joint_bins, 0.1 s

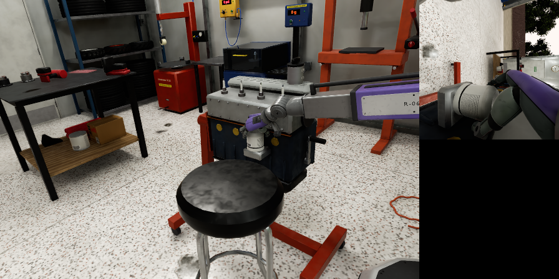R joints 59 79 138 -21 -30 -28, 395 -677 790, -35 -54 -77, 85 -52 -2, 86, tips 15 -3 122, 24 97 121, 6 99 123, -8 31 78, -18 32 69. Torso joints 569. Camera 941 360 1300, -28 -87 -40, -94 34 -9

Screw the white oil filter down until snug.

131 128 128 153 127 97 235 128 128 128 128 128 128 128 128 128 128 128 128 128 128 128 128
